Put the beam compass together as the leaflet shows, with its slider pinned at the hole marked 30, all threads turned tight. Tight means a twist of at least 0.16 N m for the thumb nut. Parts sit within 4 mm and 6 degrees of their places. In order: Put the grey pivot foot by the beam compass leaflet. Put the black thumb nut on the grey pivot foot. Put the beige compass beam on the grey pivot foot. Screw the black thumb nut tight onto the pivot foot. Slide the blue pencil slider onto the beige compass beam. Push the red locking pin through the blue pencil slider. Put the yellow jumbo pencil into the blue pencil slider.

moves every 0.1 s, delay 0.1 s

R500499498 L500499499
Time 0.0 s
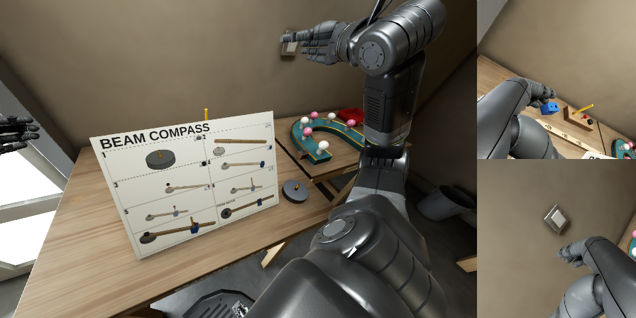C543 R537511373426521564566503575096t515488623i521606624m504606625r487607622l472604602e599566322 L409546307586517549552479417096t515512623i521394624m504394625r487393622l472396602e396599223 E459538

R498503502501499497500 L499504497501500503500
R496510507502499493500 L498513494501500508500
R492522515503498486500 L497523491502500514500
R488532521505496479500 L497530489502500519500
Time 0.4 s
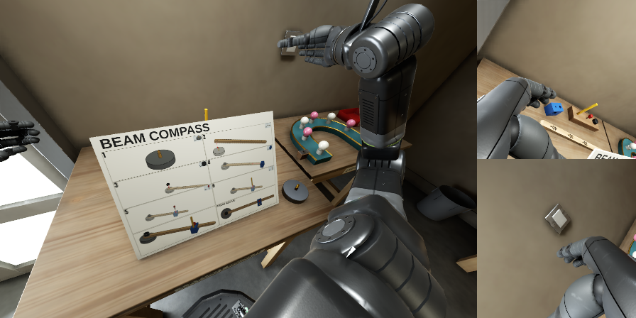C543 R535516377428527564565495576096t515488623i521606624m504606625r487607622l472604602e598569322 L408551305583525549553486417096t515512623i521394624m504394625r487393622l472396602e396602220 E459538

R486539525506494474500 L496534487502499522500
R487541525507494473500 L495535486502500523500
R488541522507494473500 L495534485502500523500
R490540519506493473500e504516489 L495533484501501523500
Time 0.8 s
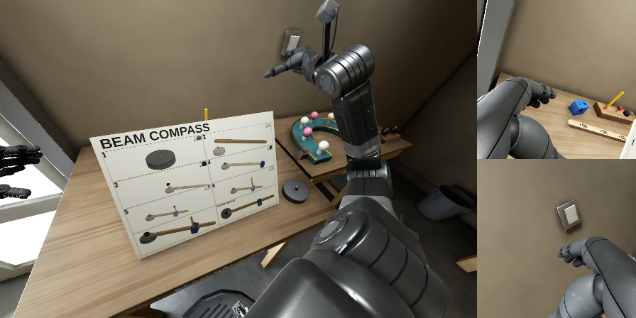C543 R530533387436547561551467579096t515488623i521606624m504606625r487607622l472604602e596580320 L406566300571548551555506417096t515512623i521394624m504394625r487393622l472396602e397607208 E459538

R492539514505492473500e506512488 L494532483501501523500
R494539510505491473500e506511488 L493531481501502523500
R497538505504490474500e506511487 L493529480501503522500
R499536501503489474500 L492528480500503522500
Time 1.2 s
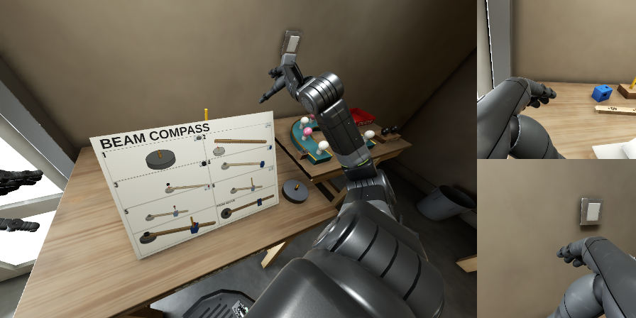C543 R529550392450565557524447581096t515488623i521606624m504606625r487607622l472604602e599584315 L403580294554568550548524416096t515512623i521394624m504394625r487393622l472396602e399611196 E459538

R502535494502488474500 L491526478500504522500
R505534488501487475500 L490524477499505522500
R509533482499485476500 L489522476499506522500
R512531477497484476500 L488521475499506521500
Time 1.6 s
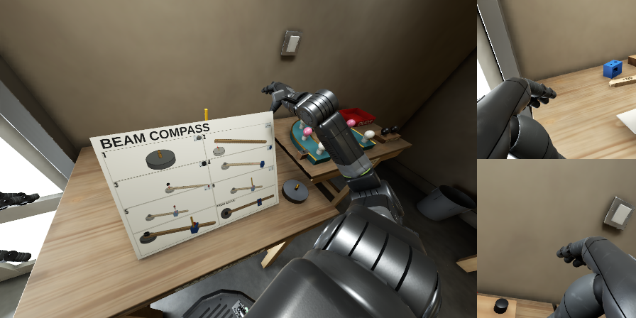C543 R531566388466579550489443582096t515488623i521606624m504606625r487607622l472604602e602589308 L398591285533582547533537413096t515512623i521394624m504394625r487393622l472396602e400612182 E459538

R516530470496483477500 L488520473498507521500e505497468
R519529463494482478500 L487519472497508521500
R522526459493481481500 L486517472497508521500
R523523457492481483500 L485515471496509520500
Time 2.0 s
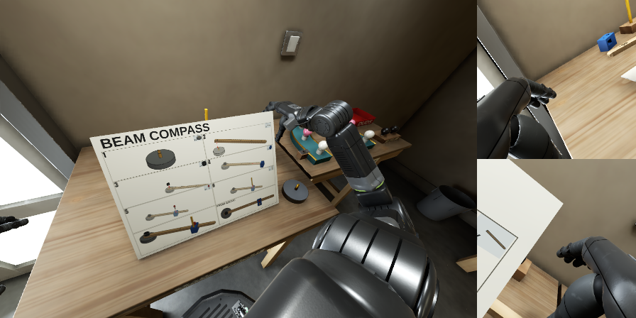C543 R539578374481591538454458578096t515488623i521606624m504606625r487607622l472604602e606593297 L392599274512590542512541410096t515512623i521394624m504394625r487393622l472396602e401610169 E459538

R524521456491481485500 L484514470495509520500
R524519455489482487500 L483513469495509520500
R524518454489483489500 L484512469494509519500
R525517454488483491500 L483512468493510519500
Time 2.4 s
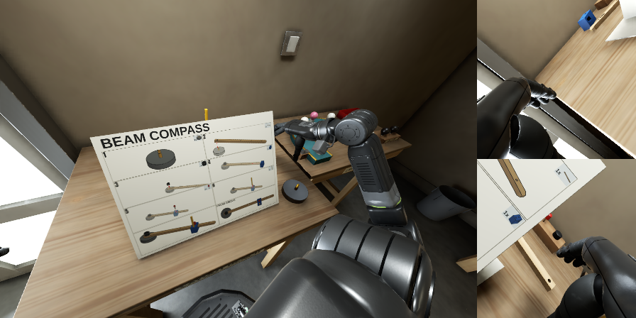C543 R550587355491597522429478567096t515488623i521606624m504606625r487607622l472604602e608598286 L385605261491593536489535407096t515512623i521394624m504394625r487393622l472396602e403604156 E459538

R525517455488482492500 L483511468493509519500
R524517457487482493500 L482511468493509519500e511491477
R518517465489484494500e508496478 L484509471493507517500e511494482
R512516477491488495500e511488481 L487507477494506514500
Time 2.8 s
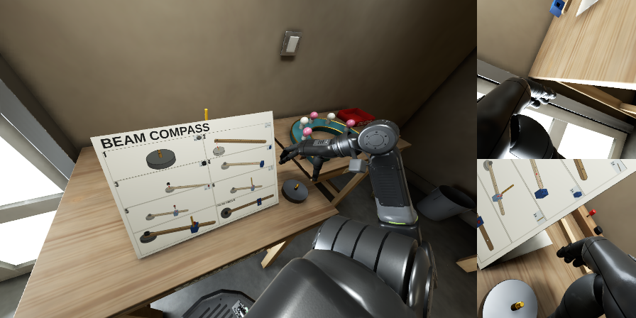C543 R559594337497600506413494550096t515488623i521606624m504606625r487607622l472604602e609599277 L377609248470591530470521407096t515512623i521394624m504394625r487393622l472396602e407600146 E459538

R506511488494493496500e510487488 L491505486495503509500
R502505496497497498500e505492496
L498501499499500501500
hold
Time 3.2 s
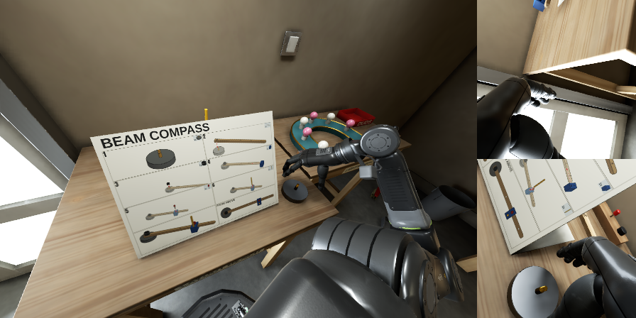C543 R561597334500600500410500544096t515488623i521606624m504606625r487607622l472604602e612596273 L374610244464589528466515407096t515512623i521394624m504394625r487393622l472396602e408599144 E459538

hold
L500499501
hold
R499499501
R498499501
hold
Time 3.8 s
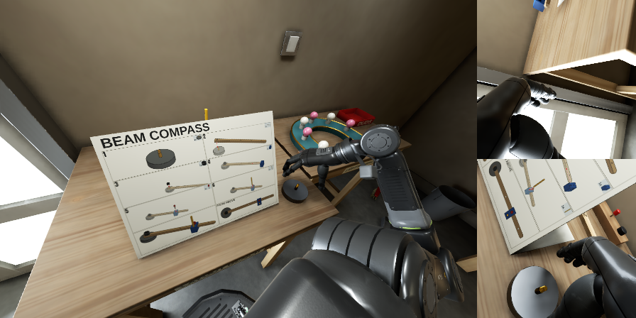C543 R561597334500600500410500544096t515488623i521606624m504606625r487607622l472604602e612596273 L375610244463589528466515407096t515512623i521394624m504394625r487393622l472396602e408599144 E459538

R499500501
hold
hold
R499507501
R498515502
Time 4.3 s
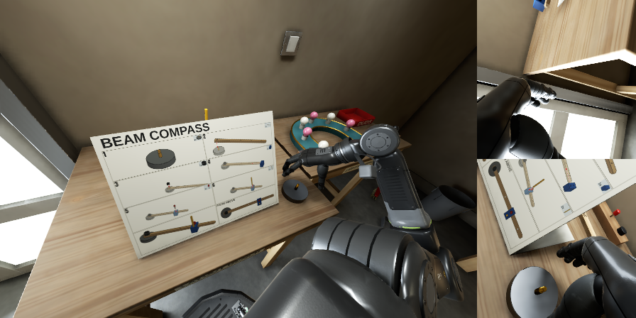C543 R561598334500600500410500544096t515488623i521606624m504606625r487607622l472604602e612596273 L375610244463589528466515407096t515512623i521394624m504394625r487393622l472396602e408599144 E459538

R498521503499499500500
R498522502
R499521502
R499520501t500502501i500498501m500498500r500498500l500499501
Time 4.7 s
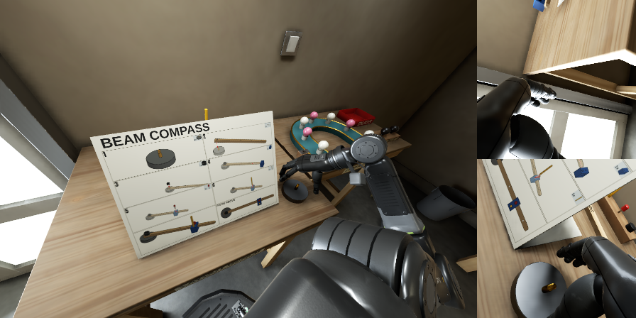C543 R560607335500600499410500543096t515488623i521606624m504606625r487607622l472604602e610599269 L375610244463589528466515407096t515512623i521394624m504394625r487393622l472396602e408599144 E459538

R499517501t500505501
R500514500t500501500
R500508500
hold
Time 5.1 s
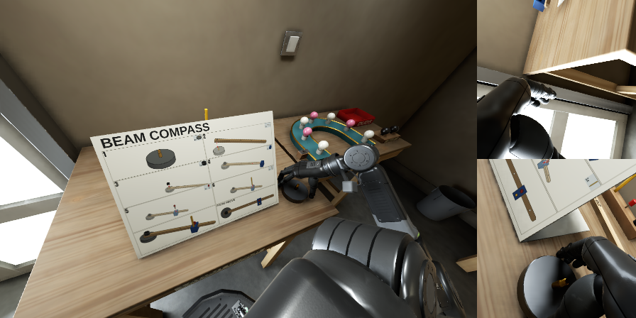C543 R560613335500600500410500543096t515490623i521604625m504605625r488605622l472603603e609601266 L375610244463589528466515407096t515512623i521394624m504394625r487393622l472396602e408599144 E459538

R499500501t500499500
Rt500507501i500496500m500497500r500497500
Rt500509501i500494500m500495500r500495500l500498501
Ri500494500m500495500r500495500
Rt500501500i500494500m500495500r500495500
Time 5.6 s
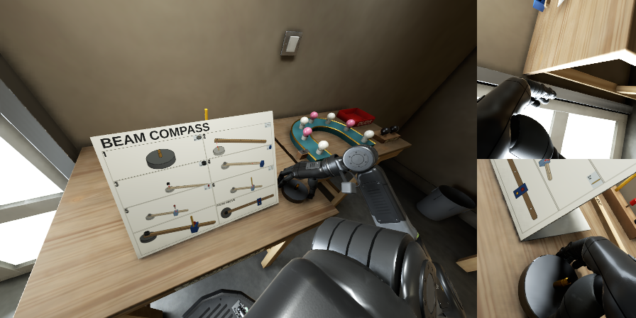C543 R560613335500600500410500543089t515496624i521599625m504601625r488601622l472602604e609601266 L375610244463589528466515407096t515512623i521394624m504394625r487393622l472396602e408599144 E459538

Rt500499500i500498500m500495500r500495500
Rm500495500r500495500
Rm500495500r500495500l500503498
Rt500508501i500494501m500498500r500495500
Rt501525502i500486502m500494500l500502499
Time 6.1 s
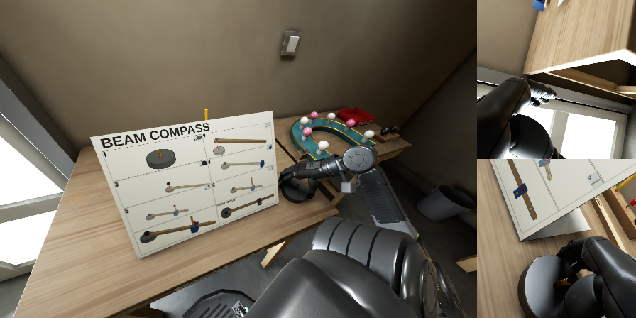C543 R560613335500600500410500543086t515495624i521597625m504596625r488593622l472603603e609601266 L375610244463589528466515407096t515512623i521394624m504394625r487393622l472396602e408599144 E459538

Rt502540499i499478501m500490500
R500498500t502544497i499475501m500487500l500499501
R499492501i499474500r500499500
R499485501t503541496
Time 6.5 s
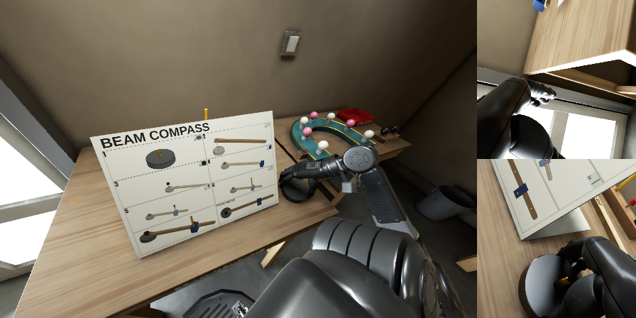C543 R560612334500600499410500543082t515500625i521597625m504596626r488591622l472603603e609601266 L375610244463589528466515407096t515512623i521394624m504394625r487393622l472396602e408599144 E459538

R498479501i499473500m501485499l500499501
R498478500l500498501
R498480500
hold
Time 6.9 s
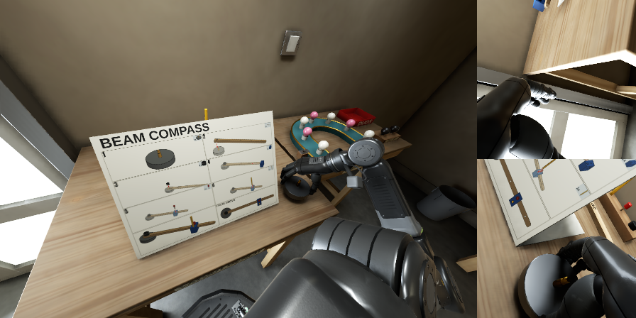C543 R560606334500600499410500543082t516500625i522597625m504596626r488591622l472601604e610599269 L375610244463589528466515407096t515512623i521394624m504394625r487393622l472396602e408599144 E459538

hold
Rl500501499
hold
R501494501500500501500 L498498498499501500500
R503491501499500504500t501540496l500495503 L498493495498502501500
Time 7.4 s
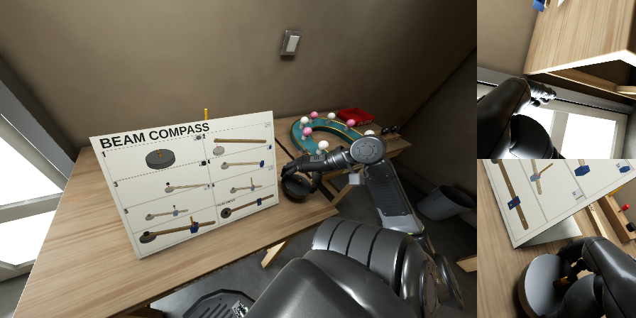C543 R560605335500600499410500543082t516500625i522597625m504596626r488591622l472602603e610599270 L375610244463589528466515407096t515512623i521394624m504394625r487393622l472396602e408598144 E459538

R507488502498499506500l501490505 L496487490497504503500
R511487502498497506500l500494503 L495482484496506505500
R512487501500496505500l501500500 L495481483496506506500
R510487499501495502500l500498501 L496484487496505505500
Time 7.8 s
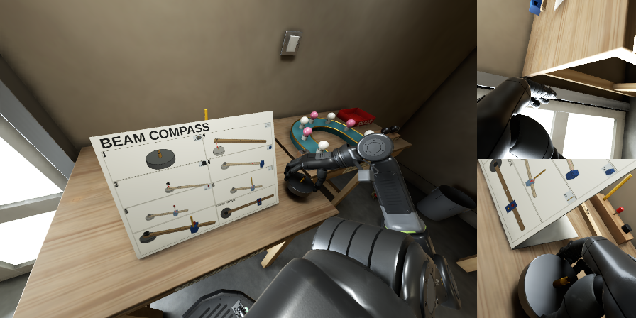C543 R564602335492600498409494541082t515500625i522597625m504596626r488591622l472594607e610599270 L373604239460588526459509409096t515512623i521394624m504394625r487393622l472396602e407594142 E459538

R505490498501496500500 L497491492497503502500
Rl500499500
R499495500500499500500l500498501
Rl500497501 L498501500500500500500
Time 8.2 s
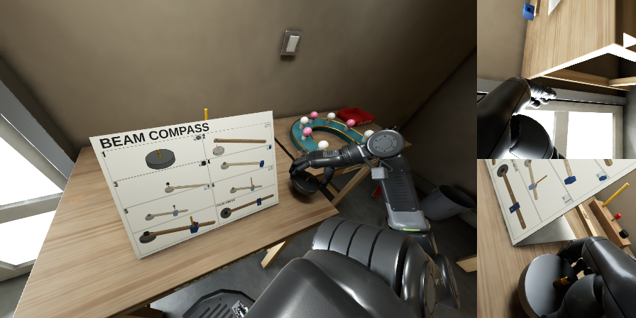C543 R566600335491600499407492537082t515500625i522597625m504596626r488591622l473592608e610599271 L372601236459588525456504411096t515512623i521394624m504394625r487393622l472396602e406593141 E459538

hold
L499500500
Rl500502499
hold
R498496500 L498500500
L497500500
